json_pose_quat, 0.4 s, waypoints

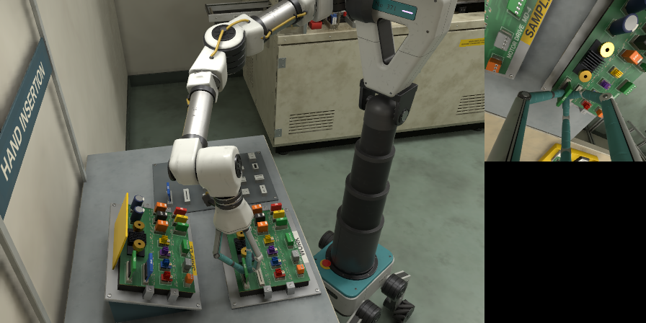R 612 62 66, -8 16 -98, -88 45 14, 1, tips 0 -7 198, 2 6 194, -5 5 195. Base. Camera 1062 547 892, -53 -58 -61, -74 68 -1
{"arm": {"position": [0.612, 0.062, 0.066], "rotation": [0.007, -0.516, 0.852, 0.088], "gripper": 0.001, "thumb": [0.000, -0.007, 0.198], "index": [0.002, 0.006, 0.194], "middle": [-0.005, 0.005, 0.195]}, "base": [0.000, 0.000, 0.000]}

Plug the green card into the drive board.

{"arm": {"position": [0.611, 0.060, 0.051], "rotation": [0.005, -0.516, 0.852, 0.087], "gripper": 0.019, "thumb": [0.000, 0.013, 0.190], "index": [-0.013, -0.012, 0.184], "middle": [0.012, -0.011, 0.185]}}
